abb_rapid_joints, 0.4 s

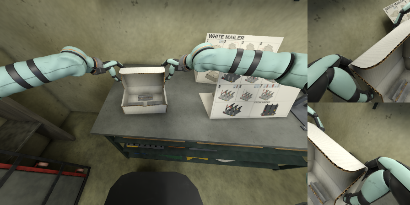R joints 94 61 -80 103 80 -41 73, 574 -51 176, 4 41 -91, 91 35 20, 41, tips 14 12 105, 18 67 105, 4 66 105. L joints 78 74 -63 110 85 -45 64, 564 153 174, 8 -41 -91, -94 26 -20, 41, tips 14 -13 105, 18 -67 106, 3 -65 105. Torso joints 230. Base. Head 0 43. Camera 150 1 488, 63 0 -78, 0 -100 0
T_ROB_R: MoveAbsJ [94.4,60.8,-79.8,103.4,80.4,-40.7,72.5], vmax, fine, tool0;
T_ROB_R: g_MoveTo 41.4;
T_ROB_R: Set_thumb [14.1,12.0,104.9];
T_ROB_R: Set_index [18.0,66.5,105.2];
T_ROB_R: Set_middle [3.5,65.6,105.0];
T_ROB_L: MoveAbsJ [77.6,74.1,-63.0,109.6,85.4,-45.4,64.1], vmax, fine, tool0;
T_ROB_L: g_MoveTo 40.8;
T_ROB_L: Set_thumb [14.0,-12.7,104.7];
T_ROB_L: Set_index [17.5,-67.0,105.6];
T_ROB_L: Set_middle [3.0,-65.2,105.2];
Set_torso [229.6];
Set_base [0.0,0.0,0.0];
Set_head [0.0,43.0];

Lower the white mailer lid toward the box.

T_ROB_R: MoveAbsJ [76.6,62.2,-70.5,118.4,37.0,-44.7,94.6], vmax, fine, tool0;
T_ROB_R: g_MoveTo 37.2;
T_ROB_R: Set_thumb [14.1,15.7,104.4];
T_ROB_R: Set_index [17.0,64.7,105.2];
T_ROB_R: Set_middle [3.5,66.1,104.8];
T_ROB_L: MoveAbsJ [58.7,75.2,-54.1,124.0,41.8,-40.7,84.1], vmax, fine, tool0;
T_ROB_L: g_MoveTo 37.9;
T_ROB_L: Set_thumb [15.0,-14.7,103.7];
T_ROB_L: Set_index [17.6,-64.4,104.6];
Set_base [0.0,0.1,0.0];
